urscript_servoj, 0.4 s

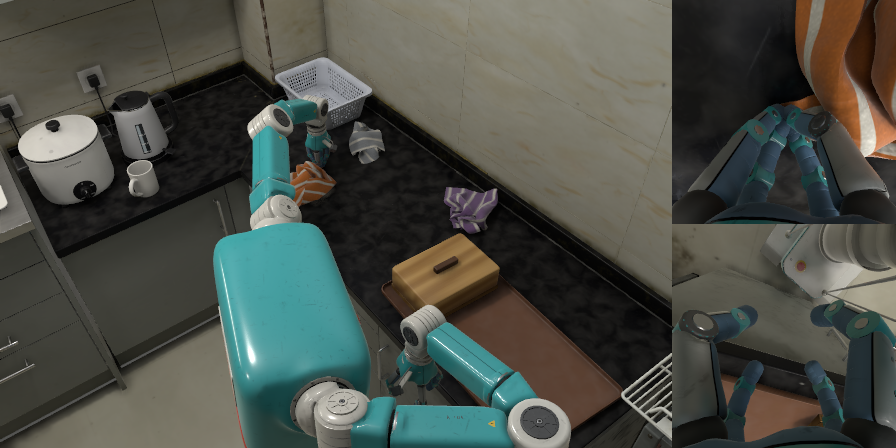R joints 92 49 -76 142 96 -82 26, 247 -128 84, -9 1 -100, 8 100 0, 60, tips 0 -37 123, 37 0 123, 0 36 123, -36 0 123. L joints 58 101 -99 52 -46 65 -162, 279 796 17, 0 0 -100, -42 -91 0, 0, tips 0 7 125, 6 0 127, 0 1 124, -7 0 125. Torso joints 301. Base. Camera -28 -786 1259, 15 71 -69, 96 -27 -7
servoj([1.5990, 0.8556, -1.3187, 2.4819, 1.6755, -1.4311, 0.4566]) # right
rq_move(134) # right
set_thumb([0.000, -0.037, 0.123]) # right
set_index([0.037, 0.000, 0.123]) # right
set_middle([0.000, 0.036, 0.123]) # right
set_ring([-0.036, 0.000, 0.123]) # right
servoj([1.0074, 1.7633, -1.7203, 0.9125, -0.8099, 1.1258, -2.8243]) # left
rq_move(255) # left
set_thumb([0.000, 0.007, 0.125]) # left
set_index([0.006, 0.000, 0.127]) # left
set_middle([0.000, 0.001, 0.124]) # left
set_ring([-0.007, 0.000, 0.125]) # left
set_torso([0.301])
set_base([0.000, 0.000, 0.0000])

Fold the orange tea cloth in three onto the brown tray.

servoj([1.6001, 0.8547, -1.3184, 2.4811, 1.6765, -1.4316, 0.4570]) # right
rq_move(133) # right
set_thumb([0.000, -0.037, 0.124]) # right
set_middle([0.000, 0.037, 0.123]) # right
servoj([1.0081, 1.7635, -1.7201, 0.9125, -0.8123, 1.1297, -2.8244]) # left
set_thumb([0.000, -0.030, 0.089]) # left
set_index([-0.045, 0.000, 0.067]) # left
set_middle([0.000, 0.044, 0.070]) # left
set_ring([0.038, 0.000, 0.070]) # left
set_base([0.000, 0.000, -0.0003])
